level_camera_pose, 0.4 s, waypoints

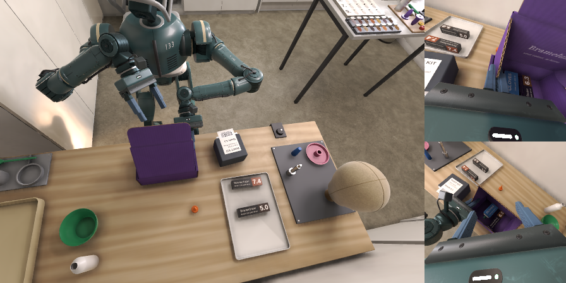R -141 542 371, 48 66 -58, -50 -35 -80, 85. L -16 727 336, 18 40 -90, -98 -1 -20, 2. Base. Camera 853, 8 89 44, 100 -9 0
R465636343548566442450465420085 L496682334518540410402499480002 B500500500

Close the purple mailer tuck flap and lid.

R485631330551578462492461408085 L496682334519539410402499479000
